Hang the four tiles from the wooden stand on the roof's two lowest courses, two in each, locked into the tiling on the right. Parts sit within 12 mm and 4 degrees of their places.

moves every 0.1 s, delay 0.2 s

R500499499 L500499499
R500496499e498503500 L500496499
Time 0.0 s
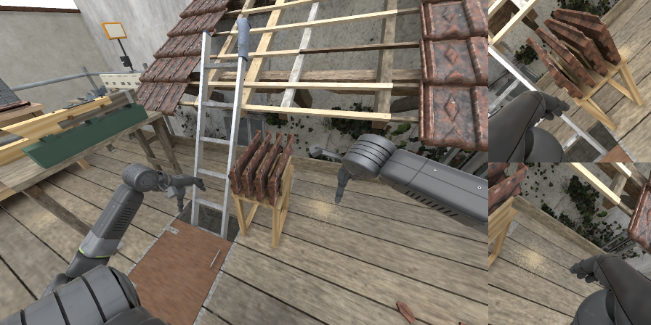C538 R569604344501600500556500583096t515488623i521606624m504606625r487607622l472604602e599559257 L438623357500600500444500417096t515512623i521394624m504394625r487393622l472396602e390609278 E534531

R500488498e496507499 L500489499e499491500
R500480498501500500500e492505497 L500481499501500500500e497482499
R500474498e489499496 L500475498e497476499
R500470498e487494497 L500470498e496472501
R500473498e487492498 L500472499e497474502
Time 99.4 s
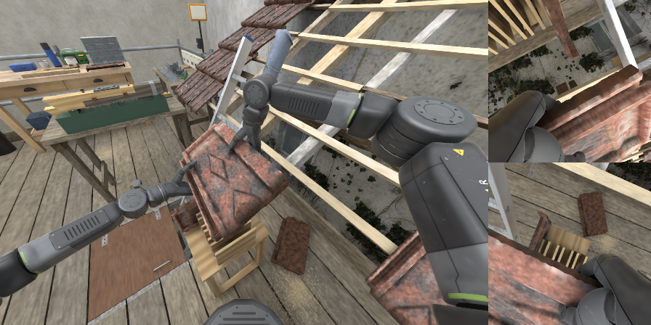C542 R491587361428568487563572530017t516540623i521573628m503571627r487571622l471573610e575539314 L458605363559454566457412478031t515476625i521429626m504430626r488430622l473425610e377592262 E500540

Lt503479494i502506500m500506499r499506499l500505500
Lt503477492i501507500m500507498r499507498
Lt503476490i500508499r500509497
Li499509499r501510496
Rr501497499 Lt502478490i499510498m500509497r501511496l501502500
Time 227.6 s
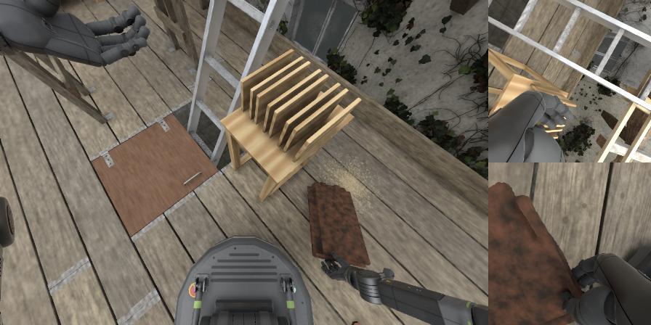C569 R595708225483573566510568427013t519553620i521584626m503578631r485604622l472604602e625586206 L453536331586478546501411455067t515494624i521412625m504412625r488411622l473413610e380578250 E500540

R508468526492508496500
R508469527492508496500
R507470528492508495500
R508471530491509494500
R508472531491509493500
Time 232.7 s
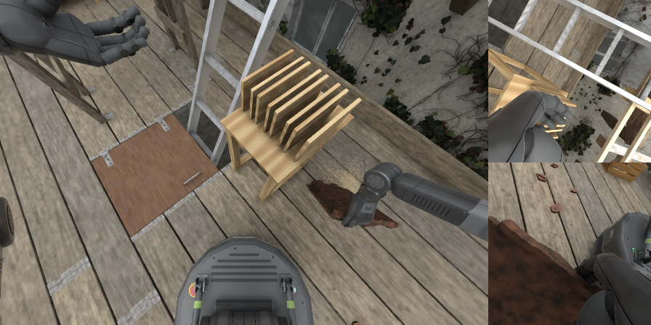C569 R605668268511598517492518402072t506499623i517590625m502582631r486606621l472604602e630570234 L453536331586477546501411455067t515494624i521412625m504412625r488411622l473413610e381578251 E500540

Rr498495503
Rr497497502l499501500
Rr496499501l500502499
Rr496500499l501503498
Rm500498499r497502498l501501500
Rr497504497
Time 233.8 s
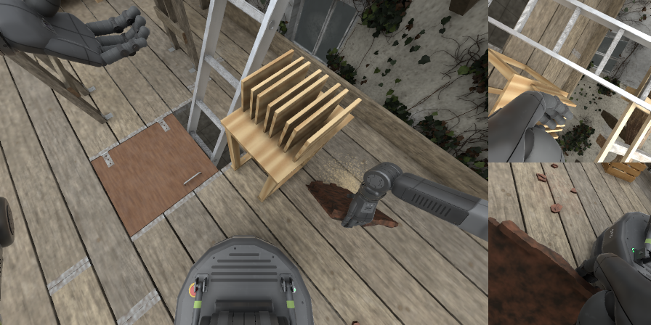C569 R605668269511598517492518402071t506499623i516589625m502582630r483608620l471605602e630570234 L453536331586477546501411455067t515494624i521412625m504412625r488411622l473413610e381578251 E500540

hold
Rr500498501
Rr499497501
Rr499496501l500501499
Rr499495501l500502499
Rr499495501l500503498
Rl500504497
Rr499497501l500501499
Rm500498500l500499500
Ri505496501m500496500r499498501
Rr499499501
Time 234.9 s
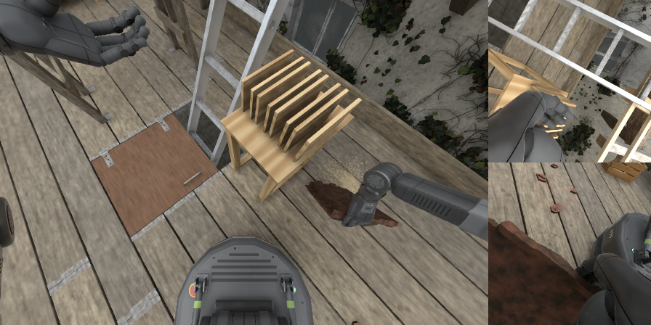C569 R605667268511598517492518402071t506499623i516588625m502581631r485605622l472604602e630570234 L453536331586477546501411455067t515494624i521412625m504412625r488411622l473413610e381578251 E500540

Rl500502499
Rr500498501l499504498
Rr500497501l499504497
Rr500495501l500501499
Rr499494501l500499501
Rr499493501l500498501
Rr498493501
Rr498493502l501496502
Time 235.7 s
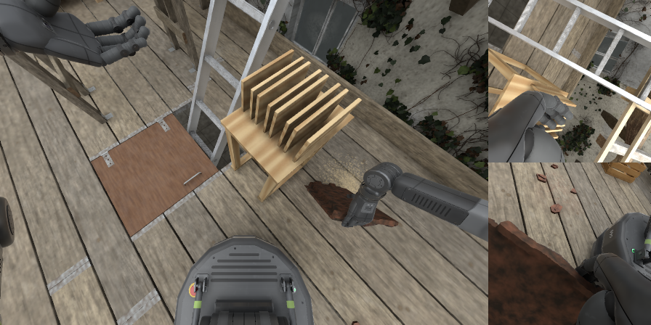C569 R605667268511598517492518402072t506499623i516590625m502582631r485607622l472606601e630570234 L453536331586477546501411455067t515494624i521412625m504412625r488411622l473413610e381578251 E500540

Rr497494502
Rr497495503
Rr498495503l502496502
Rr498495503
Rr499494502
Rr499493501l502496502
Rr499496500
Rr499497500
Rr499496500
Rl501496502
Rl500496503
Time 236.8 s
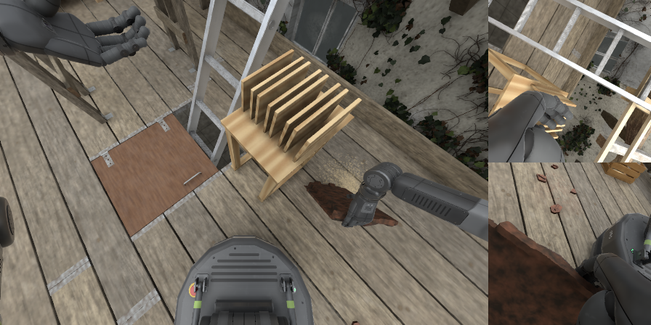C569 R605667268510598517492517402071t506499623i516590625m502581631r485606621l472605602e630570235 L453536331586477546501411455067t515494624i521412625m504412625r488411622l473413610e381578251 E500540

Rr499497502
hold
Rr499495503
R508498511r499495503
R510493519505500501500r499494503
R511490526506501502500r498492502
R511490526506501502500r498494501l501496502
R511492526506501501500r498497500
R511493527506502501500r498499499l502496502
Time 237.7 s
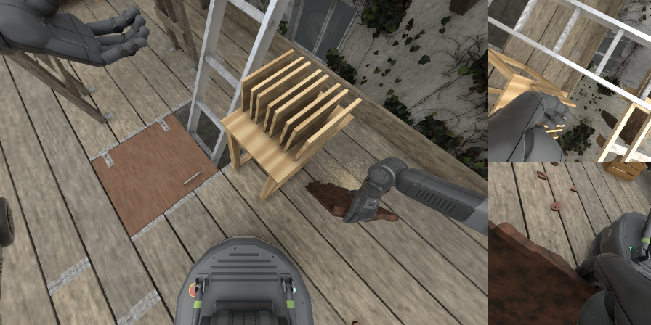C569 R606664273508598518491519402071t506499623i516589625m502581631r485607623l472605602e631569235 L453536331586477546501411455067t515494624i521412625m504412625r488411622l473413610e381578251 E500540

R510495528506502501500r498501498
R509497527506501502500r500501499
R507498519508501502500r501502500l502496502
R505499511511502501500
R503501504509502500500l502496502
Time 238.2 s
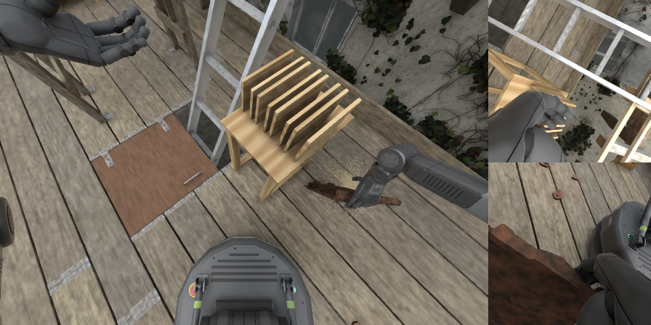C569 R609661285505597525487525404069t506499623i519587626m502579631r484605621l472604602e630568237 L453536331586477546501411455067t515494624i521412625m504412625r488411622l473413610e380578250 E500540

R501500502505501500500
R500500501502500500500l501496502
hold
Rl500496502
Rl500496502
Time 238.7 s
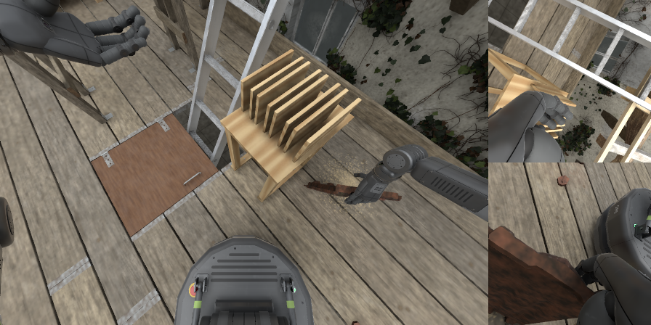C569 R610660288504594534484534407067t506499623i521585626m502578631r485606622l473603603e631567235 L453536331586477546501411455067t515494624i521412625m504412625r488411622l473413610e380578250 E500540

Ri500490499m502499498r502495500l498495503
Ri501487499m502492498r502493501
Ri502487499m502491497r502493501
Ri502488498m501493497r501494500l499497502
Ri501488498m500495497r500495500l499498501
Ri500490499m499495497r500496499l499498501
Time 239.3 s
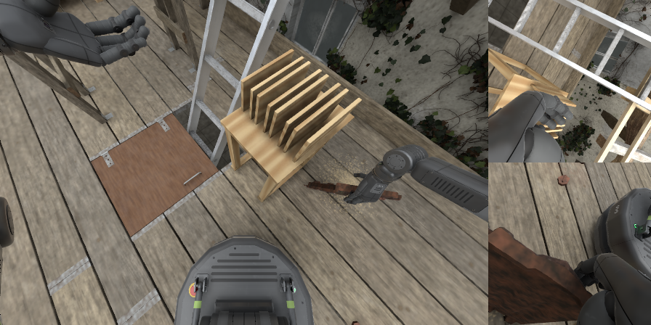C569 R609661288504594534484534407059t506499623i521575625m504572629r487600623l470598606e631567234 L453536331586477546501411455067t515494624i521412625m504412625r488411622l473413610e380578250 E500540

Ri499494500m499495497r500496499l499499501
Ri498498501m500498499r500496499
Ri498503501m500501500r500498500
Ri498508501m501502501
Ri500509500m501502501
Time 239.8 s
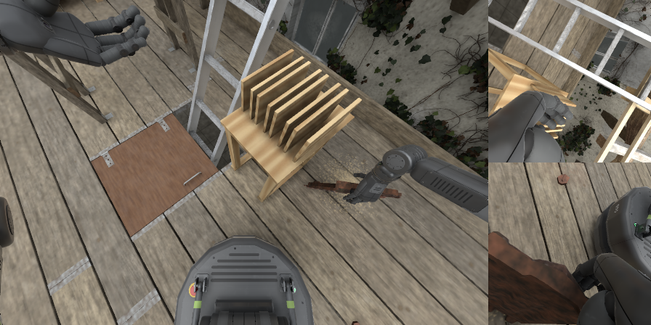C569 R609661288504594534484535408052t506499623i521567625m504566625r487592622l469595607e631567234 L453536331586477546501411455067t515494624i521412625m504412625r488411622l473413610e380578250 E500540

Ri502508500
Ri504503499m500497500l500498501
Ri502497499m500494499l499497501
Rt501503501i500499500m500497499r500497500l502497501
Rt505520501i499494501m500501499r500487500l504501499
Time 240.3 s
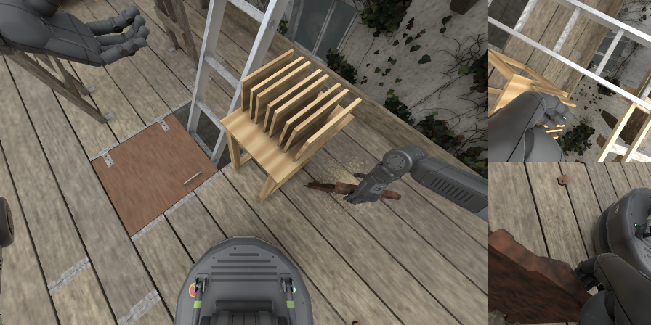C569 R610661288504594534484534407060t506499623i521578626m504571626r487591622l468596607e631567234 L453536331586477546501411455067t515494624i521412625m504412625r488411622l473413610e380578250 E500540

Rt505526502i501494501m500503499r499488500l504502499
Rt504527499i499497500r499490500
Rt504527496i499491499m500493501r500491500l500493502
Rt505526494i501494500m499493500r501491500l497488504
Rt505522494i502494501m499492500r501491500l498488503
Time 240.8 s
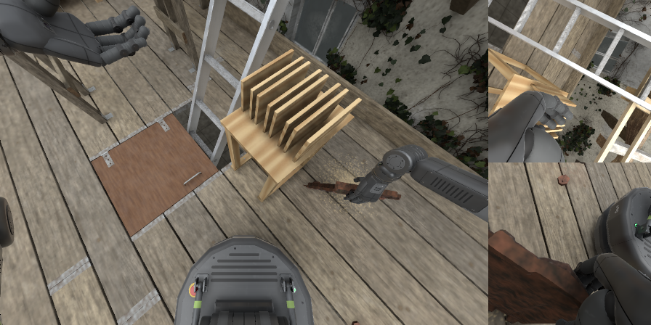C569 R610661288504594534484535408035t511523625i522575626m504572625r486579622l472595607e631567234 L453536331586477546501411455067t515494624i521412625m504412625r488411622l473413610e380578250 E500540

Rt505521493m499491498r501492500l498488502
Rt505523491m500490498l499488502
R501499501l499488501
Rr500496499l499488501
Rr500495498l500488501
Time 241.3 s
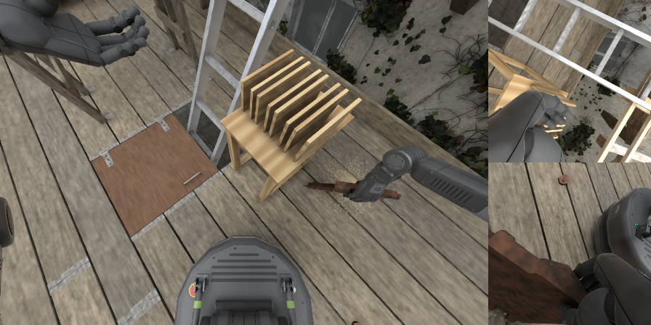C569 R609661288504594535485535408017t514539623i523574628m503567627r488567622l469583610e631567234 L453536331586477546501411455067t515494624i521412625m504412625r488411622l473413610e380578250 E500540

Rt505524491r500495497
Rl502489501
Rt500499499i500499500m500501500r500509500l501500500
Rt498485500i500499500r501513503l502501500
Rt499484500i500499500r502513502l504500500
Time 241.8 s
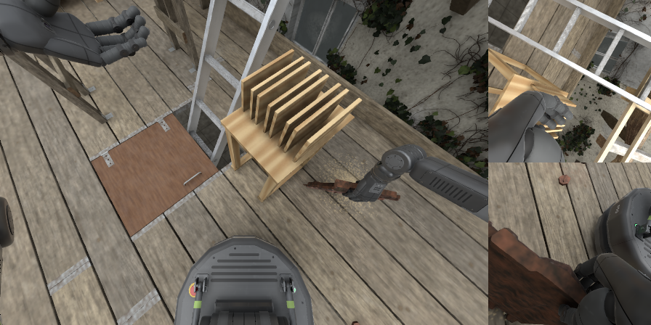C569 R609660288504594535485535407017t515538624i522574628m503566627r487565621l468580611e631567235 L453536331586477546501411455067t515494624i521412625m504412625r488411622l473413610e380578250 E500540

Rt498480500i501500500m500499500r501513501l505498501
Rt498485499r500511500l503496501
Rt498493500r499511499l498498501
Rt499499500r499510499l493505499
Rt500502500l491509498
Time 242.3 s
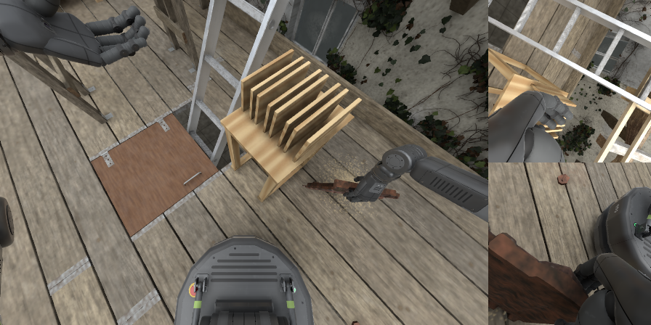C569 R609660288504594535484535408038t512517623i521573627m503567627r489584623l473582611e631567235 L453536331586477546501411455067t515494624i521412625m504412625r488411622l473413610e380578250 E500540

Rt500502500l490508497
Rl490507497
Rl492506497
Rl497505497
Ri501499500l504500500
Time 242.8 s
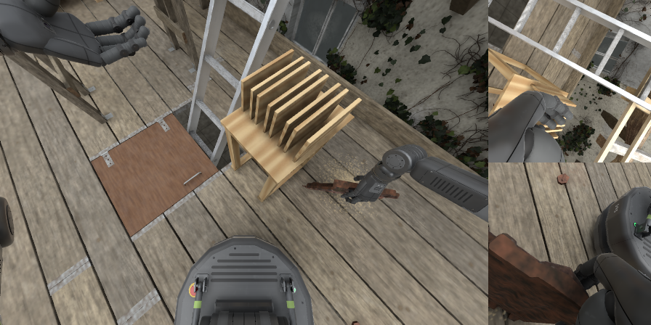C569 R609660288504594534484535408039t511516623i521573627m503567627r488594622l462591609e631567235 L453536331586477546501411455067t515494624i521412625m504412625r488411622l473413610e380578250 E500540

Rl506498501
Rl507496502
Rl507496501
Ri501501500l506497501
Rl503497501
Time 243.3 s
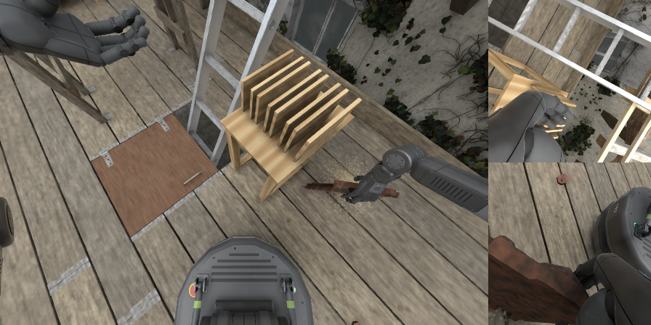C569 R609660288504594534484535408038t511516623i521573627m503567627r488594622l465590609e631567235 L453536331586477546501411455067t515494624i521412625m504412625r488411622l473413610e380578250 E500540

R500500501l499495502
R495500502l496495501
R490500502l495498501
R487500503l494499500
R490499503l496497501
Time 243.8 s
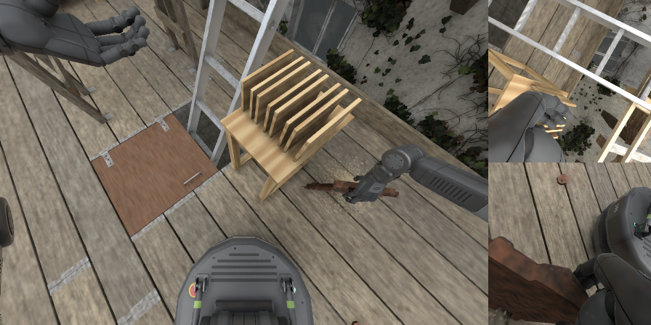C569 R608660288505594534484535408038t511516623i521573627m503566627r488594622l469585611e631567235 L453536331586477546501411455067t515494624i521412625m504412625r488411622l473413610e380578250 E500540

Rl499497501
Rl502498501
R498499500l504503499
Rl503507498
Rl503508497
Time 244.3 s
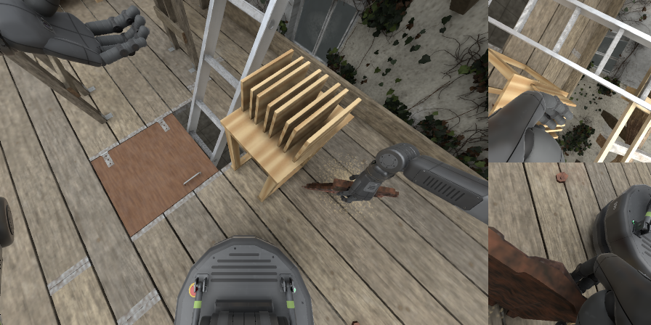C569 R605661289504594535484535408038t511516623i522573627m503566627r488594622l465584611e630568236 L453536331586477546501411455067t515494624i521412625m504412625r488411622l473413610e380578250 E500540

hold
Rl499501500
Rl495501500
Rt501508500i499492498m501503498r500490500l502503499
Rt501512502i500489499r499487500l505502499
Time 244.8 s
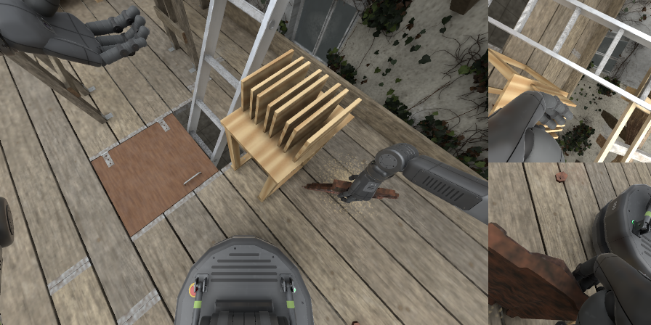C569 R604661289504594535484535408039t511516623i522573627m503568628r488594622l468592609e630568236 L453536331586477546501411455067t515494624i521412625m504412625r488411622l473413610e380578250 E500540

Rt503521498m501498498r499487500l505499500
Rt504522496i501492499m500491499r499490500l499498501
Rt504524494i500489498r500490500l497490503
Rt504521493m500492499r500491500l497490503
Rt504524491m501491498r500490499
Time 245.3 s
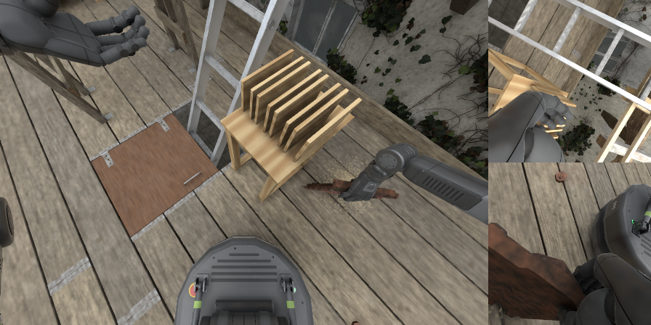C569 R604661289504594535484535408015t514537623i522566627m503566626r487578622l470592609e630568236 L453536331586477546501411455067t515494624i521412625m504412625r488411622l473413610e380578250 E500540

Rr500490499l499493501
Rl499493501
Rt504523491r500496499l500493501
Rr499501500l502492501
Rr499503501l503492501
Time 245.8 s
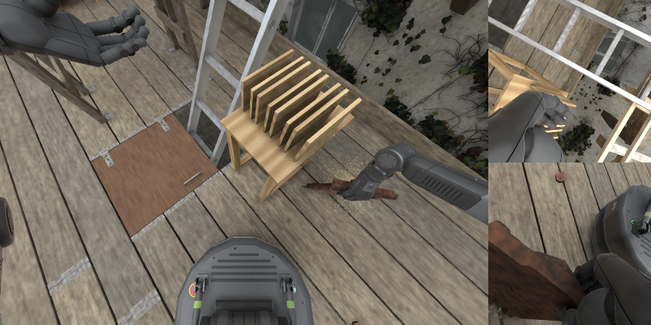C569 R604661289504594534485535407013t515538623i522567627m504566627r487569622l467581611e630569236 L453536331586477546501411455067t515494624i521412625m504412625r488411622l473413610e380578250 E500540

hold
hold
R503501492502501499500
R501504483505501498500
R499507473508501498500
